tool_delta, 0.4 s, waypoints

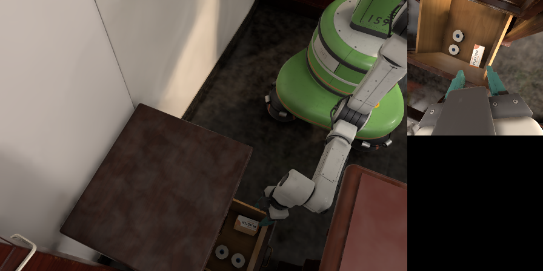R 200 1044 221, -25 96 -13, -11 11 99, 52. Camera 1251, 1 90 44, 100 -1 0

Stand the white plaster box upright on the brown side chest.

R518498553487471541500
